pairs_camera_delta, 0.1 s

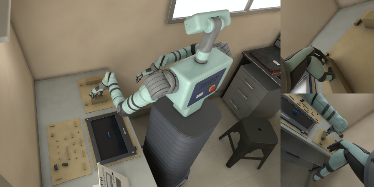R 29 -85 1460, -12 67 73, -99 -3 -14, 81, tips 13 -10 103, 18 89 104, 3 89 106. L -309 26 1487, -9 67 74, 93 -21 30, 13, tips 14 -21 91, 15 -58 92, 5 -36 62. Base. Camera 2005, 9 -67 -73

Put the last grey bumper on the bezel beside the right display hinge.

R: position x=+0 y=+0 z=+0 thumb thumb_x=+0 thumb_y=+0 thumb_z=+0 index index_x=+0 index_y=+0 index_z=+0 middle middle_x=+1 middle_y=-1 middle_z=+1 | L: position x=+1 y=+3 z=-1 rotation rx=+0.2 ry=+0.0 rz=+0.0 thumb thumb_x=+0 thumb_y=+1 thumb_z=+1 index index_x=+0 index_y=+0 index_z=+0 middle middle_x=+0 middle_y=+0 middle_z=+0 | base forward=+0 left=+0 turn_left=+0.0
